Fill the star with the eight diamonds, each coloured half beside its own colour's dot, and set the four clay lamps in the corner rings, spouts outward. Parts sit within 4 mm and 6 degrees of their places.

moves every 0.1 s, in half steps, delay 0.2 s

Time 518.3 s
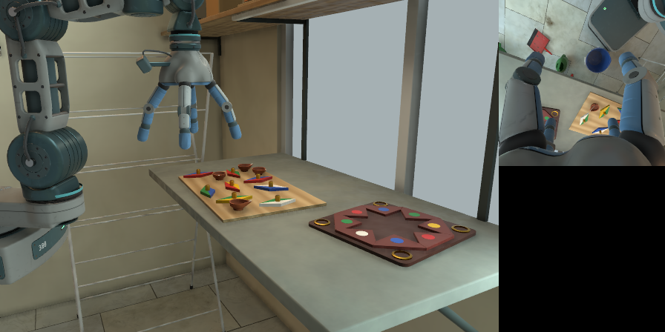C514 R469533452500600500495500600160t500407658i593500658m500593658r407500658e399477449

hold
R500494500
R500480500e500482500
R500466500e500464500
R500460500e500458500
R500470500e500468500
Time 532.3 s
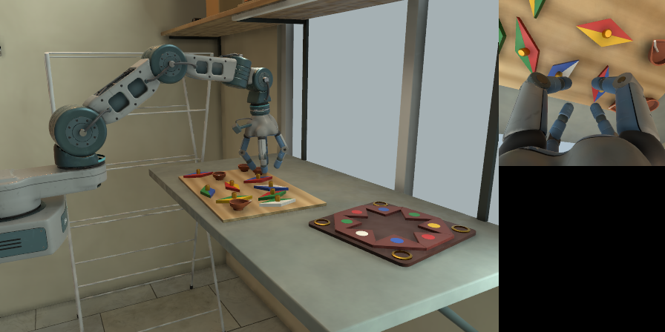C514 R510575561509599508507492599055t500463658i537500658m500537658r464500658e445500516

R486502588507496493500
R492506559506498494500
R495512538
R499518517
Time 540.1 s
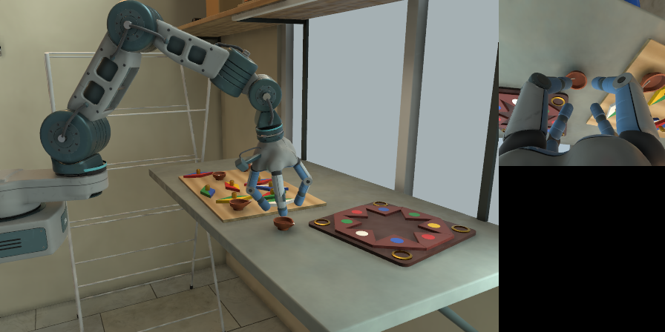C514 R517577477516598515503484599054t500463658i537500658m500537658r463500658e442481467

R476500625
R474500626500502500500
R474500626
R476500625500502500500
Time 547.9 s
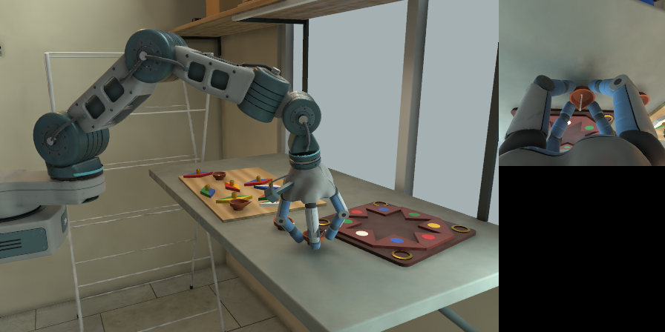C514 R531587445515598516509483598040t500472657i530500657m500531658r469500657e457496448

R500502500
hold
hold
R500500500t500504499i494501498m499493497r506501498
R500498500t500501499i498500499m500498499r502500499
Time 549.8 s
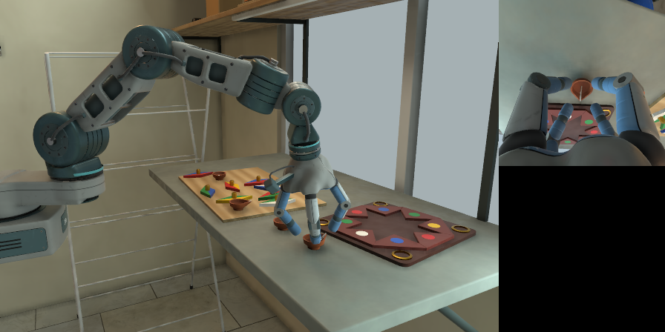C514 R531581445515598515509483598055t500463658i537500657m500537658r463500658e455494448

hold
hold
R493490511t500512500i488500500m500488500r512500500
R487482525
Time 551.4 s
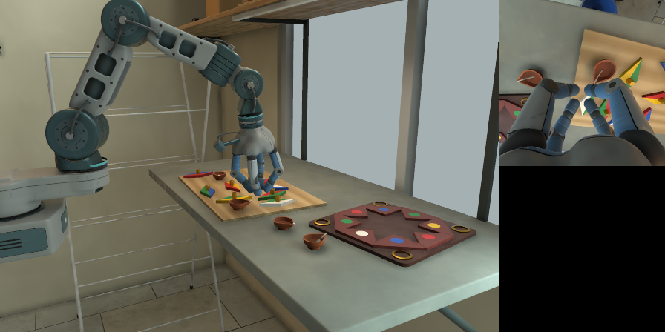C514 R503575499510599510518489598018t500481656i519500656m500518656r481500656e434478481

R437500614497504507500
R440500612497506507500t500498501
R440500612498506504500
R438500613498504504500i501500500
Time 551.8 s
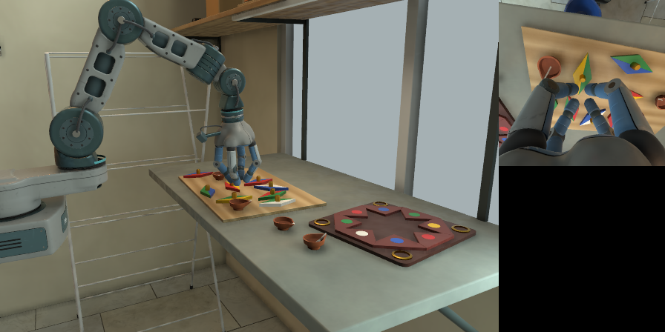C514 R489575522507600507522492597023t500479658i520500657m500520657r479500657e427476493

R437500614496504505500
R438500613496506505500
R439500615498506504500
R438500613498506504500
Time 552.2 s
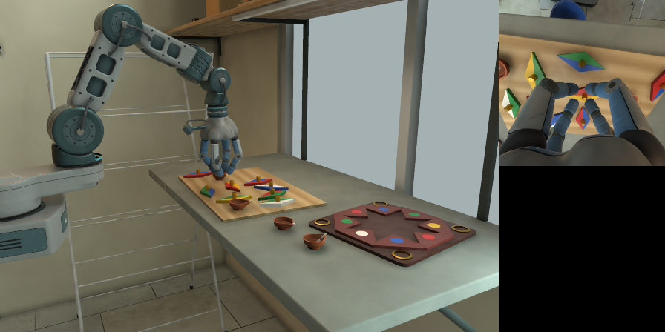C514 R477575546504600504526495596023t500479657i521500658m500521657r479500657e421477506

R438500613497504502500
R441500609497504502500
R445500597498504504500
R456502581499504503500
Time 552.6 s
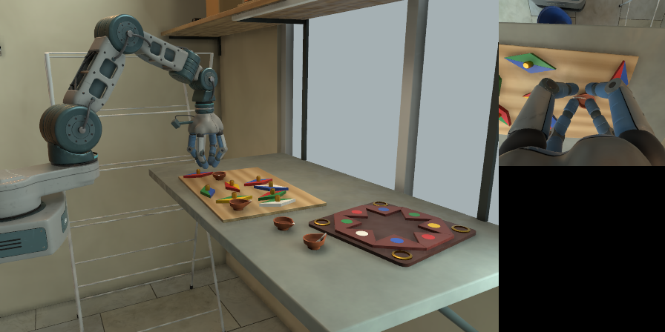C514 R464575570502600501530498595023t500479657i522500658m500521657r479500657e417481520

R471508556
R482514535500502500500
R491520515
R498520504
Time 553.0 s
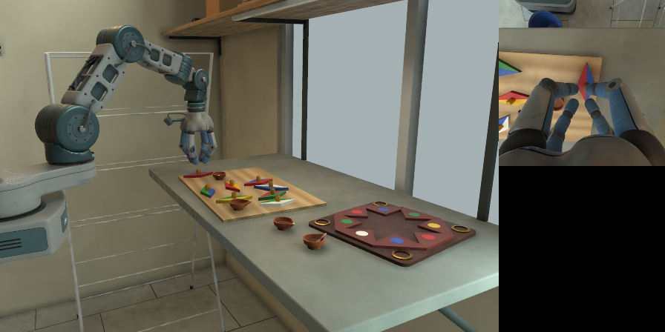C514 R456576586501600500533500595023t500479657i522500658m500521657r479500657e414486531

R502516499
R502508499
hold
hold
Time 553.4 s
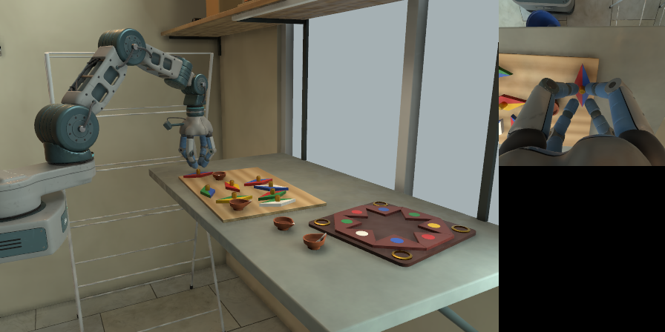C514 R455580587501600500533500594023t500479657i522500658m500521657r479500657e415488533

hold
R500512500t500505500i495500500m500495500r505500500
R500522500
R501524502t500505500i495500500m500495500r505500500
R500518500t500505500i494500500m500495500r505500500
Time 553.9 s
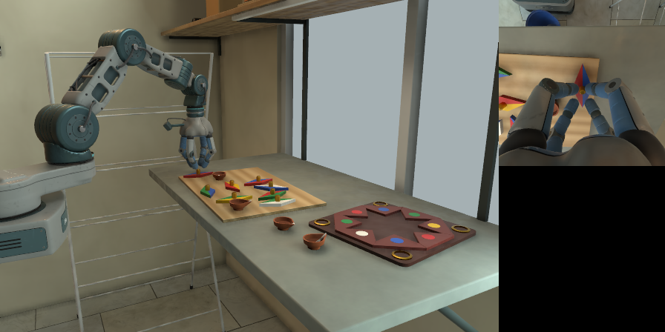C514 R455581587501600500533500594021t500480657i521500658m500520658r479500658e415488533

R500512500t500505500i495500500m500495500r505500500
R500508500t500501500i497500500m500499500r505500500
Rt500502499i496500498m500496498r503500498
Rt500505497i491500495m500491495r508500495
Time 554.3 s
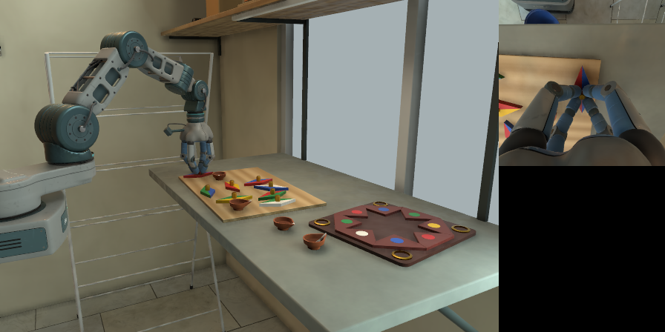C514 R455585587501600500533500594011t500486658i515500658m500515658r485500658e416489534

hold
hold
hold
R500492500
R499480498500498500500
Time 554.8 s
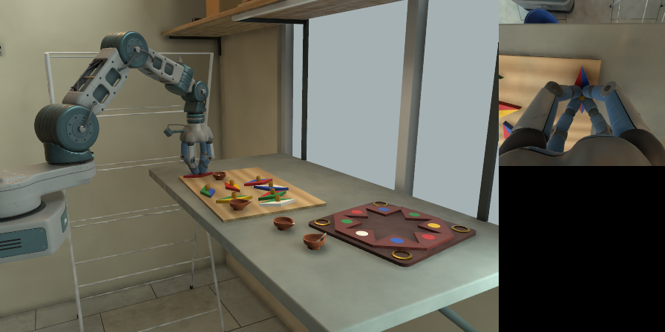C514 R455585587501600500533500594009t500486657i514500658m500515658r486500657e416489535

R500468493500490500500
R501462486500480500500
R499462472498462501500
R496462460500444500500
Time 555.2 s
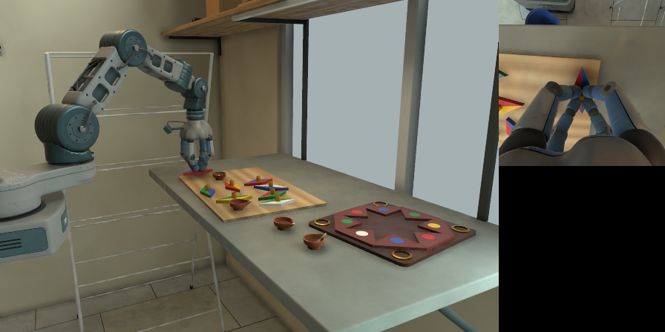C514 R455582587501600500530500595009t500486657i514500658m500515658r486500657e415488533

R494458448500426500500e485464453
R494454438500414500500e484462447
R493452436498408501500
R494452433498406501500
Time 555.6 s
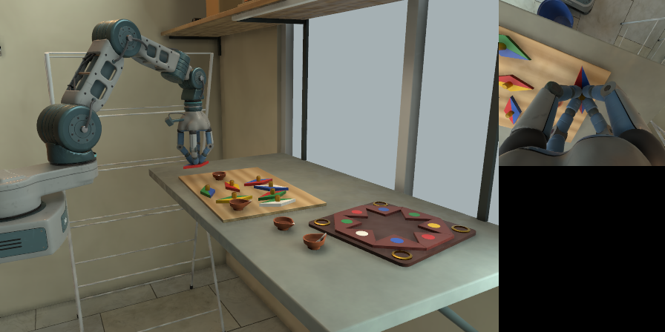C514 R454573579501600500492500600009t500486657i514500658m500515658r486500657e413481525

R494452433498406501500
R495452435498408501500
R496454444498420501500
R497456453498434501500
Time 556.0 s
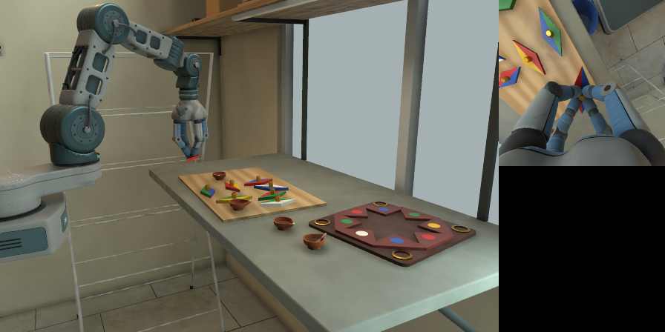C514 R453563565501600500432500573009t500486657i514500658m500515658r486500657e409474512

R496470467500452500500
R497488480500470500500
R499498491498486501500
R501500497
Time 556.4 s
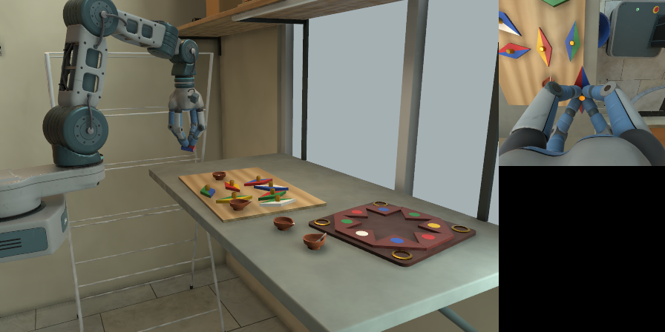C514 R452555555501600501405500532009t500486657i514500658m500515658r486500657e407471501

hold
hold
B499500498
B498500491
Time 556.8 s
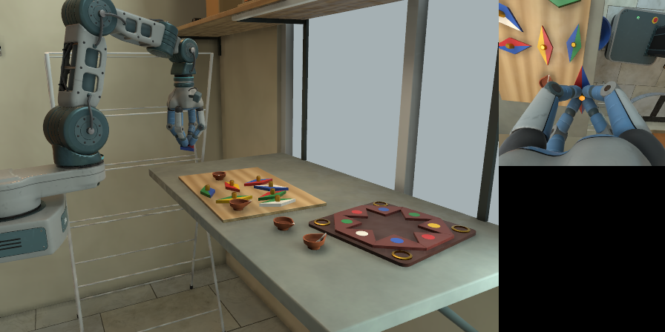C514 R452554554500600500403500526009t500486657i514500658m500515658r486500657e407471500

B496500480
R502500499 B493500469
B490500460
B488501451
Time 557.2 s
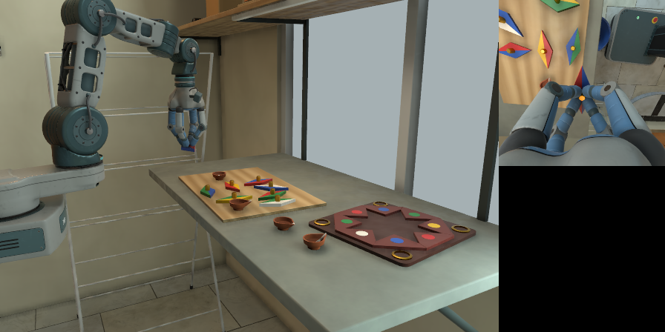C514 R453555551500600500404500529009t500486657i514500658m500515658r486500657e407471498

B486501443
R501500497 B485501438
B483501433
B482501427
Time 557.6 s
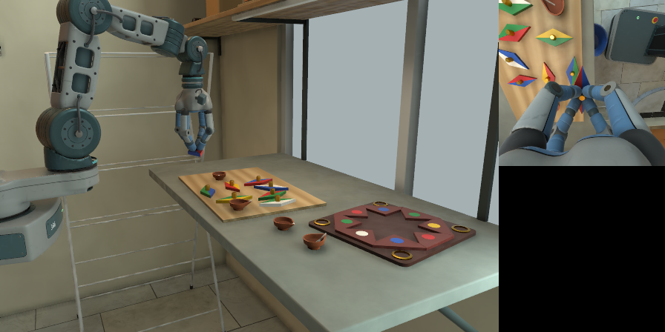C514 R461555533500600500409500542009t500486657i514500658m500515658r486500657e408471488

R501498497 B481501423
B481502421
B481502420
R500500500 B481502422
